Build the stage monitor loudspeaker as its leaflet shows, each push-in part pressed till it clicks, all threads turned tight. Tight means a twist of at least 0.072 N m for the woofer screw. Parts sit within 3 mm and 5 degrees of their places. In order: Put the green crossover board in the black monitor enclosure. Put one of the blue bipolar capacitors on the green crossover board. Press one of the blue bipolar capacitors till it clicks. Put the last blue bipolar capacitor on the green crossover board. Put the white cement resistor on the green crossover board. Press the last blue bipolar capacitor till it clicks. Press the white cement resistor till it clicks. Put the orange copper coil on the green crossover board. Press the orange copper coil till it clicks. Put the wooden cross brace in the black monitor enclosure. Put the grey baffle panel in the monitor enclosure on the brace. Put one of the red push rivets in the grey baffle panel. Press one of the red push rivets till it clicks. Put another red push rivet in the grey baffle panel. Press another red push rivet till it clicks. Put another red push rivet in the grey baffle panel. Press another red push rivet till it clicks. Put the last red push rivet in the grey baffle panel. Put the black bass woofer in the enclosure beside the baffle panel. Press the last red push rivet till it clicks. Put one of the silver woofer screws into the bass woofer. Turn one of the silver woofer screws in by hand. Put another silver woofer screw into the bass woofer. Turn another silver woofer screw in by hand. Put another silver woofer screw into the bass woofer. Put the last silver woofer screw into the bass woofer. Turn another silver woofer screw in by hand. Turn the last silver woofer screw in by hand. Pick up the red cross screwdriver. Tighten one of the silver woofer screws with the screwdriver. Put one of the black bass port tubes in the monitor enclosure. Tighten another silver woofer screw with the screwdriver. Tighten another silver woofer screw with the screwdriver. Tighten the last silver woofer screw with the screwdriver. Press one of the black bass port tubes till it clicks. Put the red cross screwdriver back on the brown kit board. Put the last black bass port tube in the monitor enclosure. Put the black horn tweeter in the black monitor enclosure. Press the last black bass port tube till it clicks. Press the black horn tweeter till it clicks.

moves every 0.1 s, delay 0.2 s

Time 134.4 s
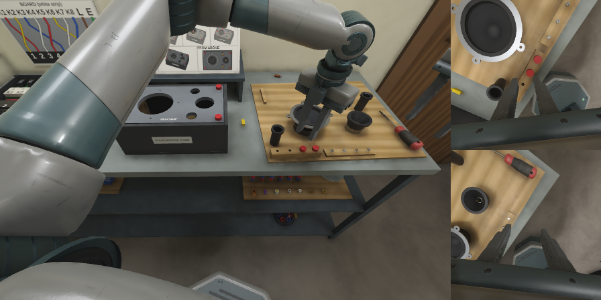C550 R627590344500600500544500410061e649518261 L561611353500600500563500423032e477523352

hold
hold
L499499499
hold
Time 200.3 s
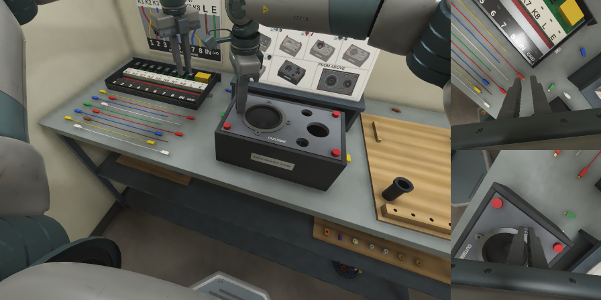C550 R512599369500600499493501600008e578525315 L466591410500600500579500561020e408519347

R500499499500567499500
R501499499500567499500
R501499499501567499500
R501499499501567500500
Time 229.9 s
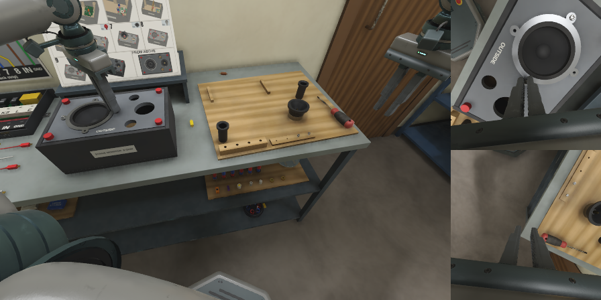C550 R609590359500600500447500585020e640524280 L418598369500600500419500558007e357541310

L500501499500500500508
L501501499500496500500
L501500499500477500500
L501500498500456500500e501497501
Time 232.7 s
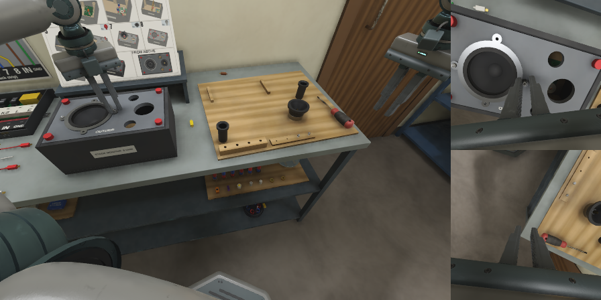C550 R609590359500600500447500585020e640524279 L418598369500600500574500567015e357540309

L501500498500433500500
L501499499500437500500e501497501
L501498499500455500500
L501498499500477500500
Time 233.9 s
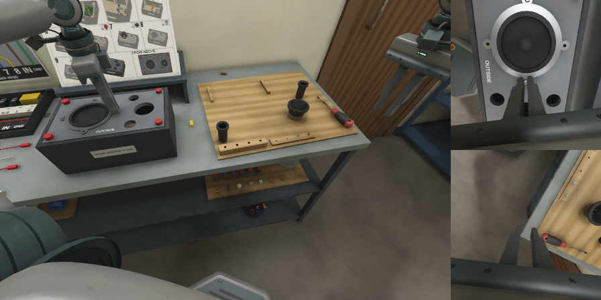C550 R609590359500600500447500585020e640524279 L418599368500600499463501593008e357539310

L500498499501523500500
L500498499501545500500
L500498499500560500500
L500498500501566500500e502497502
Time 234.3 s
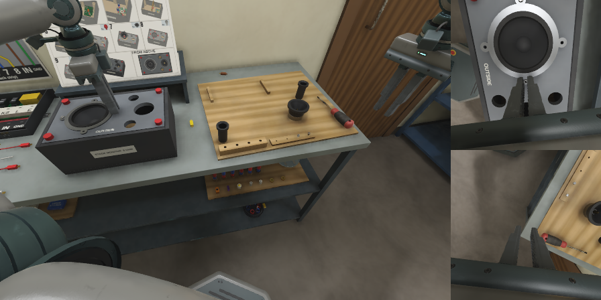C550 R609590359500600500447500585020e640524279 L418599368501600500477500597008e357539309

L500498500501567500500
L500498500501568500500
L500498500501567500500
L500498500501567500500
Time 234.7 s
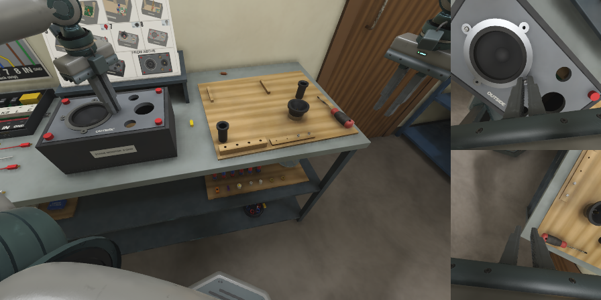C550 R609590359500600500447500585020e640524279 L418599368501600499552500585008e357539310

L500498500501567500500e501497501
L501498501501568500500
L501498501501568500500
L501498501501568500500
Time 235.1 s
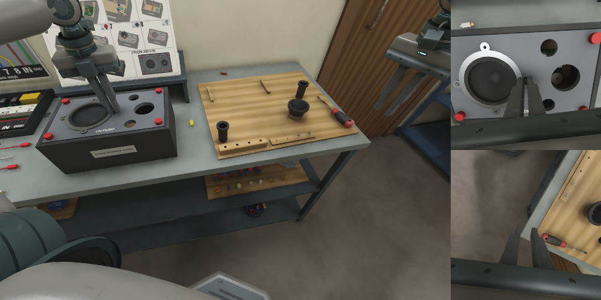C550 R609590359500600500447500585020e640524279 L418599368500600499598500521008e357540310

L502498501501568499500
L502498501501568499500e501500502
L502499501502570499500
L502499501502569498500
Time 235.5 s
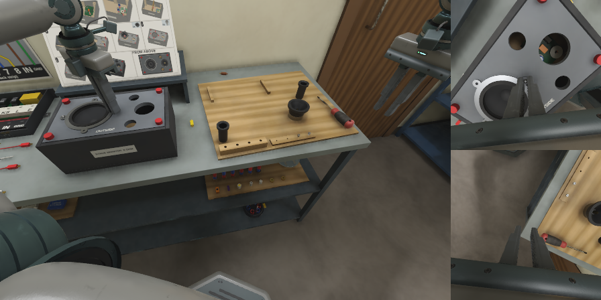C550 R609590359500600500447500585020e640524280 L418598368499600498584500445008e357540310

L502499500501568498500e500501500
L502499500500568499500
L502499499500568499500
L502499499500568499500e501499501
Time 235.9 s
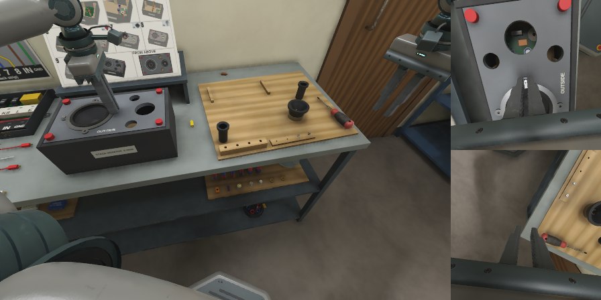C550 R609591359500600500447500585020e640525280 L418599369500600500514500401008e357541310

L502499499501568499500
L502499498501568499500
L502500498500568499500
L502500498500567499500e501498501
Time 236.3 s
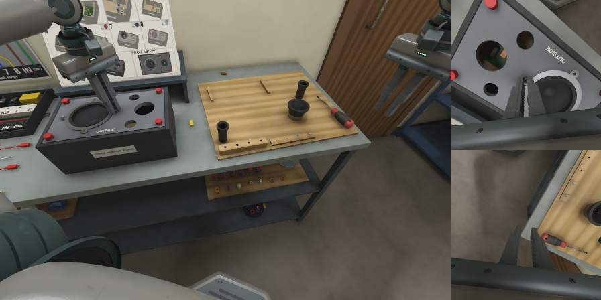C550 R609590359500600500447500585020e640524279 L418598369499600500438499422008e357540310

L502500498500567499500
L502499497500567499500
L501499497500568500500
L501499497500564500500
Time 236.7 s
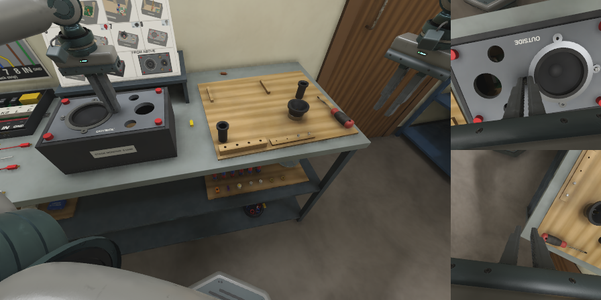C550 R609590359500600500447500585020e640524279 L418598369500600500400500492008e357540310

L500499497500545500500
hold
L500499498499507500500
L500499498
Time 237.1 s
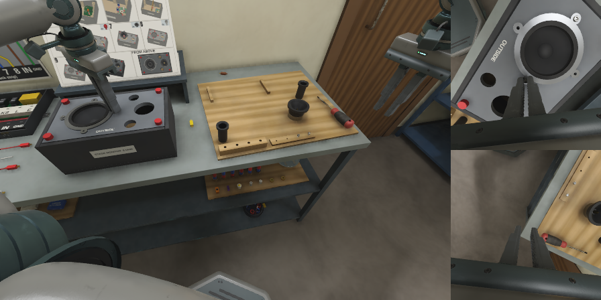C550 R609590359500600500447500585020e640524279 L418598369500600500416500554008e357541310

hold
L500499498500500500510
L500499498500500500507
hold
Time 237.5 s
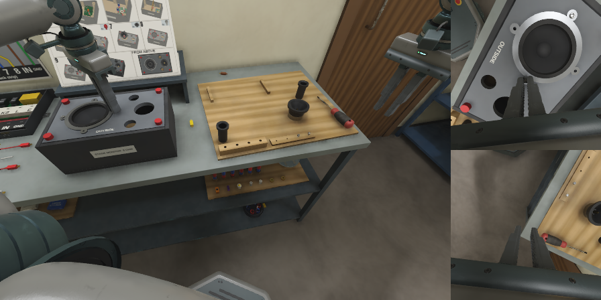C550 R609590359500600500447500585020e640524279 L418598369500600500419500559009e357541310

hold
L500499498500496500500
L500499498500477500500e502496502
L500499498500456500500
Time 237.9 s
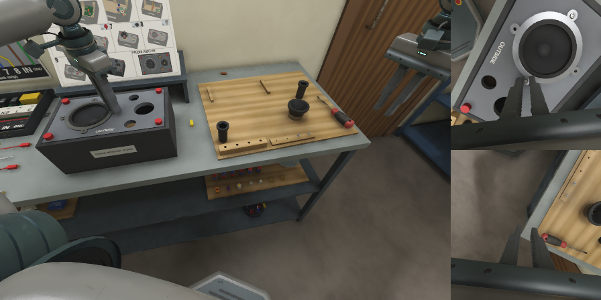C550 R609590359500600500447500585020e640524279 L418599369501600500419501559015e357541310

L500499498500440501500
L500499497499434500500
L500499496499432500500e502496502
L500499497499432500500e502495502
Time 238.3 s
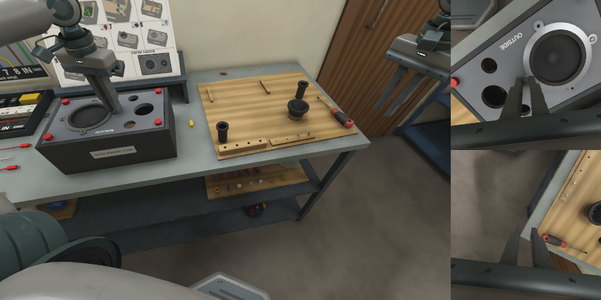C550 R609591359500600500447500585020e640524279 L418599369501600501401500511014e357541309

L501498499499433500500
L501499499499433500500
L500499497499433500500
L500500498500432501500e502496502
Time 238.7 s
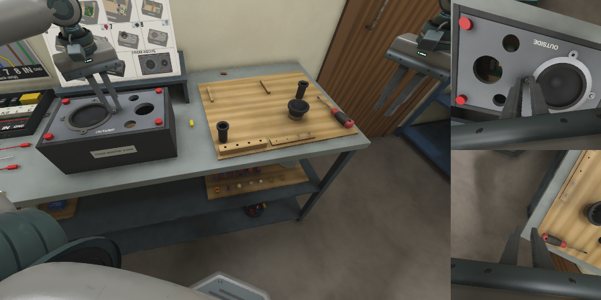C550 R609591359500600500447500585020e640524279 L418598369501600500424501435015e357540309

L500500498500432500500
L501500498500433500500
L501499499500433500500
L501498499499433500500
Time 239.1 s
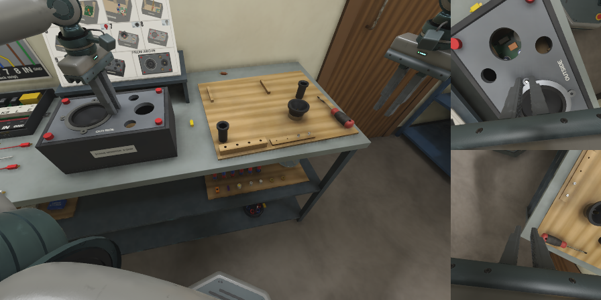C550 R609590359500600500447500585020e640524279 L418599368500600500496500400015e357540310

L501498499499433500500e502496503
L501498499500433500500
L500499499500433500500
L500499499500433500500e501498501
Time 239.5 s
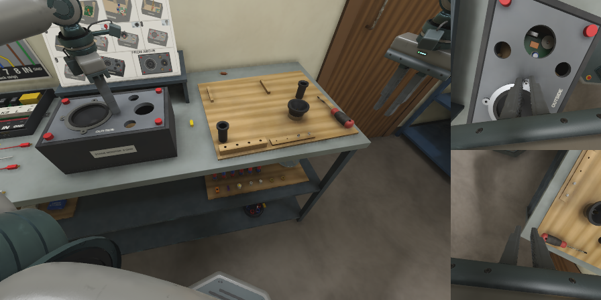C550 R609590359500600500447500585020e640524279 L418599368500600500570499429015e357540310

L500499497499433500500
L500499496499433500500
L499499495499433500500e502497502
L500499498499433500500e502495502
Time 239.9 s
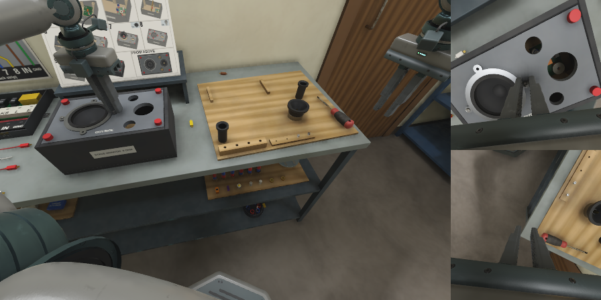C550 R609591359500600500447500585020e640524279 L418599369501600500600499502015e357540309

L500499499499433500500
L500499497499433500500
L501500497499432500500
L501500498500432500500e502496502
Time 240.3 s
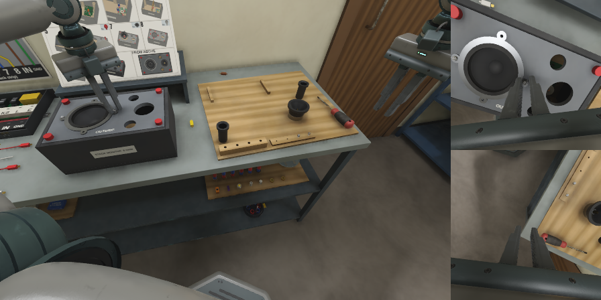C550 R609591359500600500447500585020e640524279 L418598369500600500567500574015e357539309

L501500499500433500500
L501499499500437500500
L500498499500456500500
L500498499500477500500
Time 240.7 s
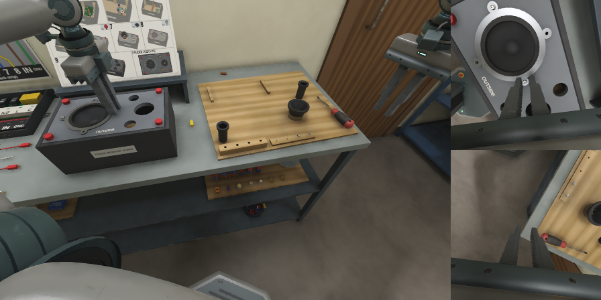C550 R609591359500600500447500585020e640524279 L418599368500600500492500600015e357539309

hold
hold
hold
L501499498500500500485
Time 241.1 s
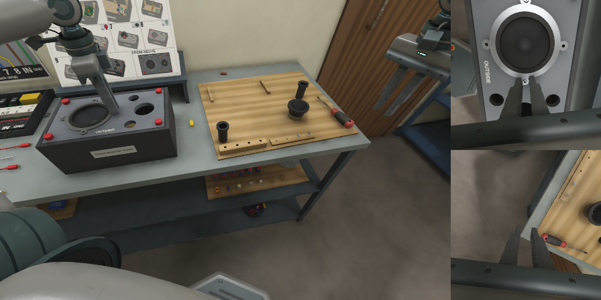C550 R609591359500600500447500585020e640524279 L418599369500600500463500593015e357539309

hold
hold
hold
L500499499500504500500
L500499499500523500500
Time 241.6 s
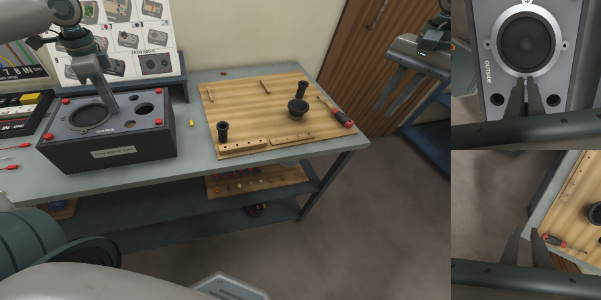C550 R609591359500600500447500585020e640524279 L418599368500600500463501593008e357539309

L500499499500544500500
L500499499501560500500e502497502
L500499499501565500500
L500499499501567500500
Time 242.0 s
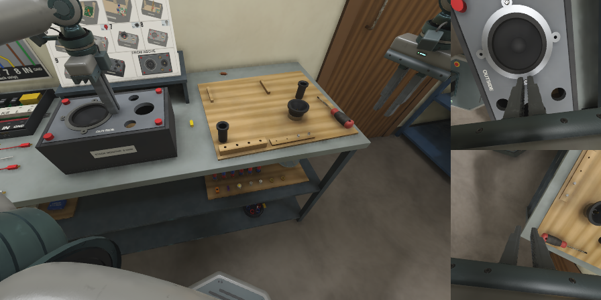C550 R609591359500600500447500585020e640524279 L418599368500600499495501600008e357539310

L500499500501567500500
L500499500501567500500
L500499500501567500500e502498502
L501499500501567500500
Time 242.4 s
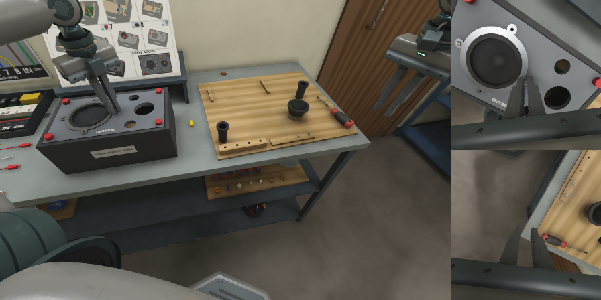C550 R609591359500600500447500585020e640524279 L418599368500600499569500572008e357540310

L501499500501567500500
L501499500501567500500
L501499500501567500500e501497501
L501498500501567500500
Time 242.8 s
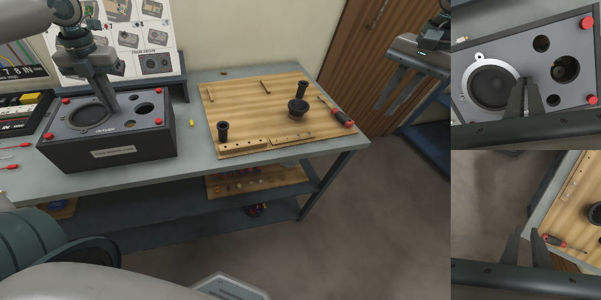C550 R609590359500600500447500585020e640524280 L418599368500600499600500499008e357539310

L502498500501567499500
L502499501501570499500
L502500500501568498500
L502500500501567499500
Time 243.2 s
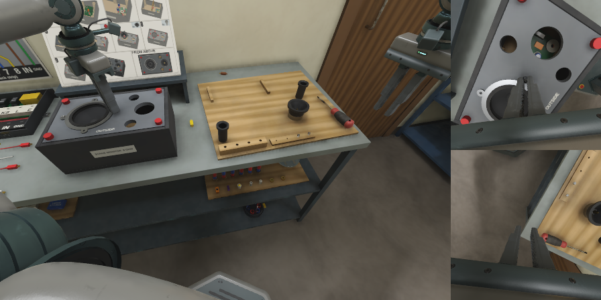C550 R609590359500600500447500585020e640524280 L418598368499600499568500427007e357539310

L502500500501567499500e501498501
L502500499500567500500
L502500499500567500500
L502500499500567499500
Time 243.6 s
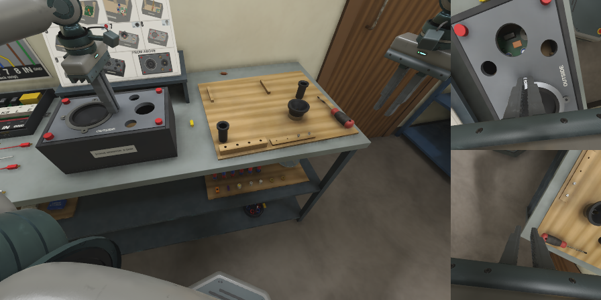C550 R609590359500600500447500585020e640524279 L418598369500600500493500400007e357540310

L502500498500567499500
L502500498500567499500e501498501
L502500498500567499500
L502500498500567499500
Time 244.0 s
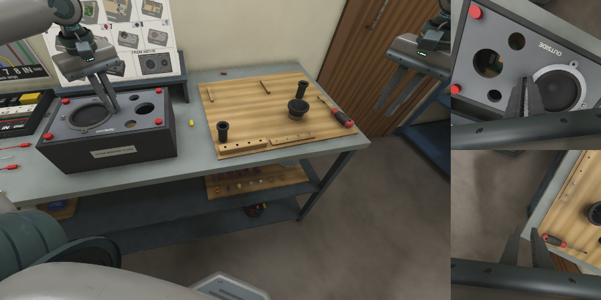C550 R609590359500600500447500585020e640524279 L418598369500600500423500436007e357540310

L501500498500567499500
L501500497500567500500
L501500497500563500500
L500500498500545500500e501497501
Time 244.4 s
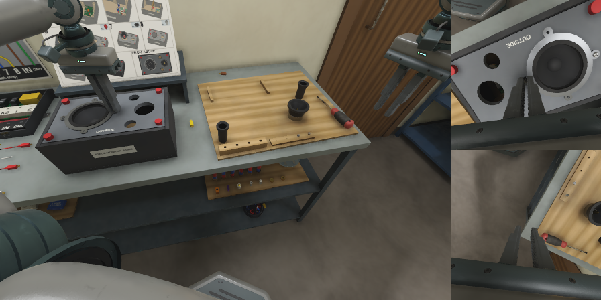C550 R609590359500600500447500585020e640524279 L418599369500600500401500513007e357540310

hold
L500499498
hold
hold
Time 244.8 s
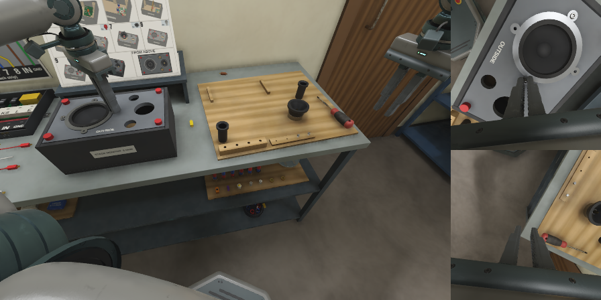C550 R609590359500600500447500585020e640524279 L418599369500600500419500558007e357541310

L500499498500500500513
hold
hold
L500500498
hold
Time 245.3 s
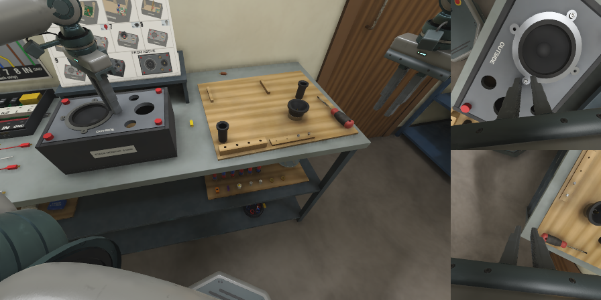C550 R609590359500600500447500585020e640524279 L418598369500600500419500559020e357540310

hold
R504499497500493500500 L501490498500497500500
R508499496500485500500 L504480498500494500500
R516499492500480500500 L518470499500490500500
R523499490500479500500 L534469499500487500500
R529500488500479500500 L551481500500485500500
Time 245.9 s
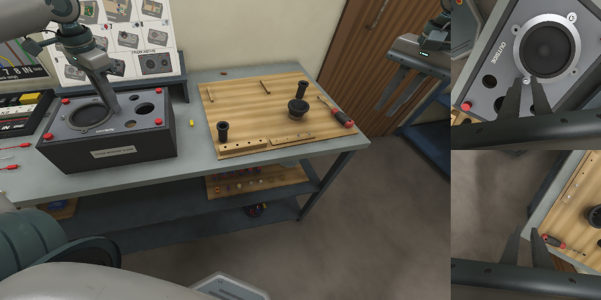C550 R610590358500600500441501581020e641525279 L418596368500600500418500557020e357540310

R529500488500479500500 L560496500500485500500
R523500490500479500500 L565508499500485500500e539473537
R515499493500480500500 L566511499500485500500e542474537
R508499496500486500500 L566511499500485500500e546476537
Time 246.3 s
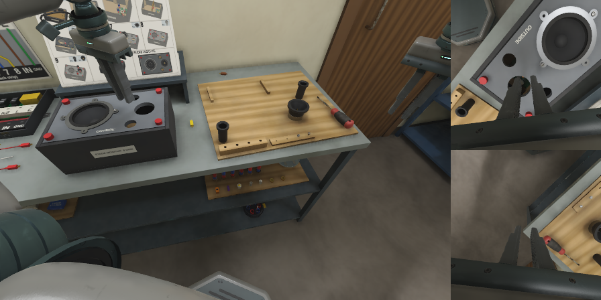C550 R619590355500600500422500563020e645527274 L433589369500600500409500542020e365532319

L565511499500485499500e548481536
L565512499500485499500e551483535
L566512499500485499500e553485533
L566512499500485499500e557488532
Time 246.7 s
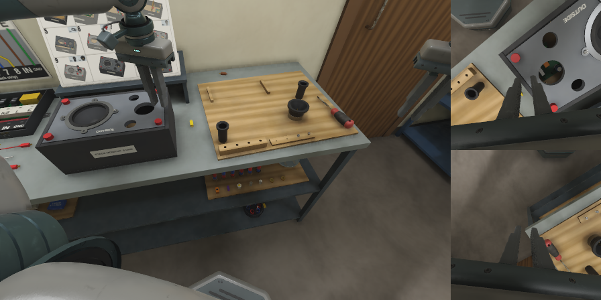C550 R623590354500600500412500547020e646528272 L456593369499600500403499525020e380523332

L566511499500485499500e559490529
L565511500501485499500e561492527
L565511500501485499500e562494524
L565511499501484499500e564498522
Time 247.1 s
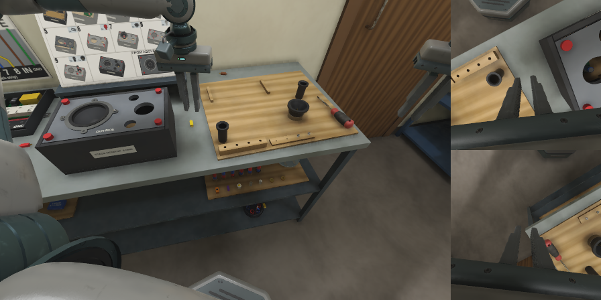C550 R623590354500600500412500547020e646528272 L479598369500600499400500506020e399518343

L565511499500485499500e565500519
L565511499500485499500e566501515
L565512500500485499500e566503512
L565512499501485500500e567506509
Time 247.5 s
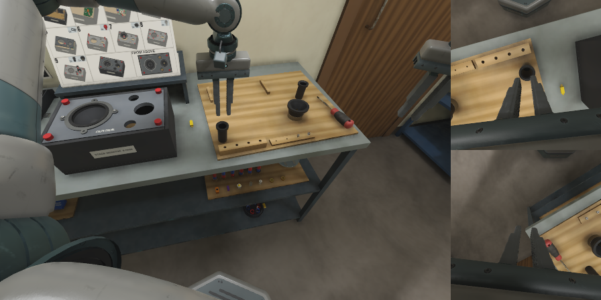C550 R623591354500600500412500547020e646528272 L502602370500600500401500487020e421516351

L565512499501485500500e567508506
L565511499501485499500e566510503
L564511500500485499500e565512500
L564511500500485499500e565515497
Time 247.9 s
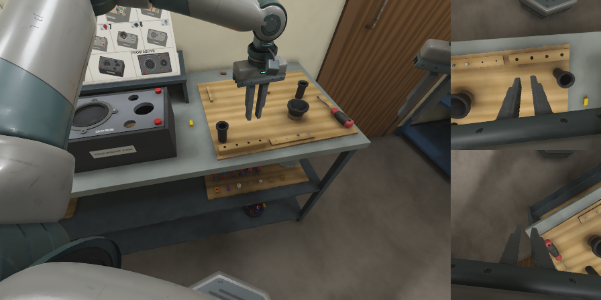C550 R622590354500600500412500547020e646528272 L525607370499600500405499469020e445516354

L563513500501485499500e566518494
L561516500501485499500e564521491
L555520500501485499500e559524490
L537524500501487499500e542523493
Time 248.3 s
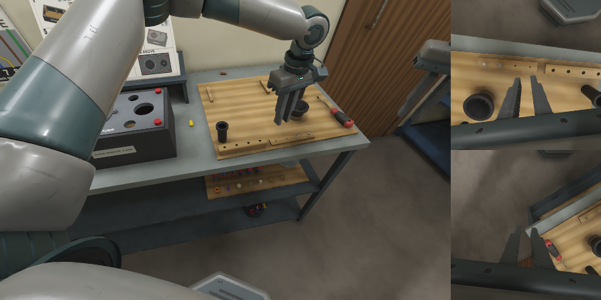C550 R622591354500600500412500547020e646528272 L548611370500600499412499452020e468521354

L518525500501490499500
L503518500
hold
hold
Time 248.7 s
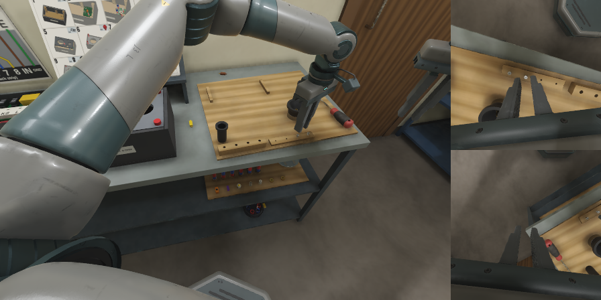C550 R622591354500600500412500547020e645528272 L563619370500600500421499438020e483528351

L499499499500500500500
hold
hold
hold
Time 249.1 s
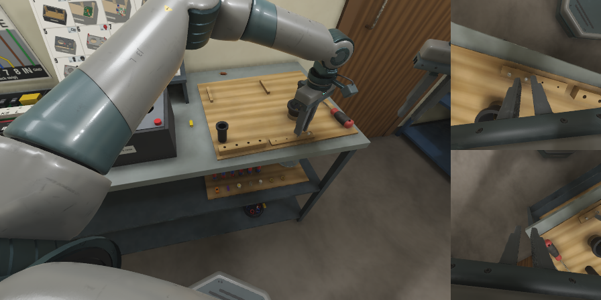C550 R622590354500600500412500547020e646528272 L564622370500600500422500437020e484529351

hold
R497498500 L497499500
R496498500 L496499500
hold
hold
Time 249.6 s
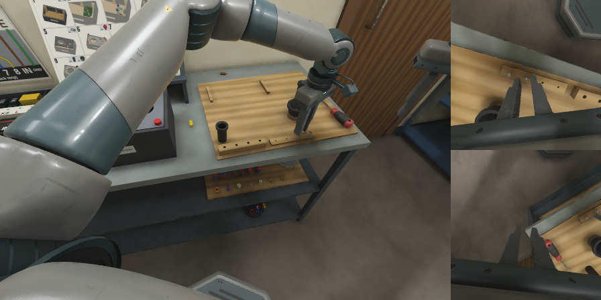C550 R622590354500600500412500547020e646528272 L564622370500600500422500437020e484529351

hold
L499499499500499500500
L499500499500494500500
L499501499500488500500
L499503499500482500500
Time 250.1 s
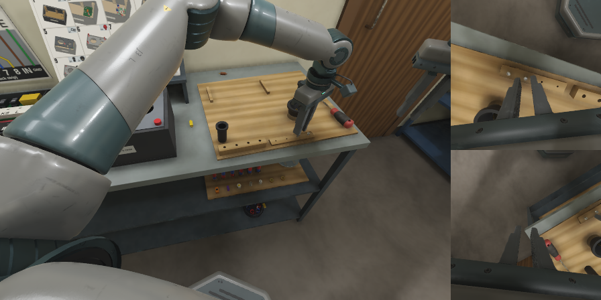C550 R622590354500600500412500547020e645528272 L563622370500600500423500437020e483529351

L499504499500480500500e505501498
L499509499500485500500
L499512499500491500500
L499510498
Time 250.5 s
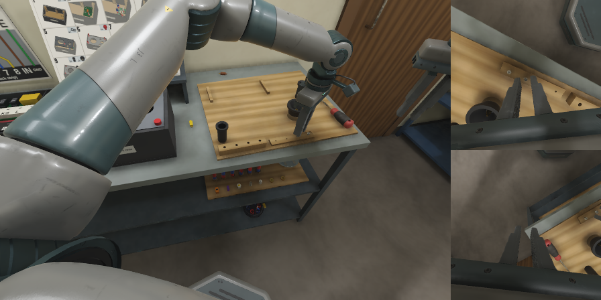C550 R622590354500600500412500547020e645528272 L563623370500600500433500426020e484529351

L499505499
hold
hold
L499499499
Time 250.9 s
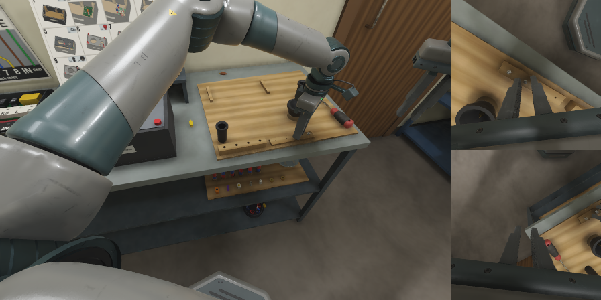C550 R622590354500600500412500547020e645527272 L563626370500600500442499419020e485530351

L499499499500500499480
hold
hold
hold
hold
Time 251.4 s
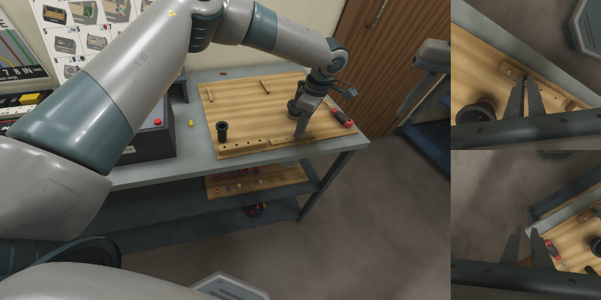C550 R622590354500600500412500547020e645527272 L563626370500600500442500419008e484530351

hold
R491502502 L499489499500492500500
R482506506 L497477500500484500500
R467514512 L489460503500478500500e492473496
R456519516 L477450506500476500500
R447523519e476508533 L462450510500476500500
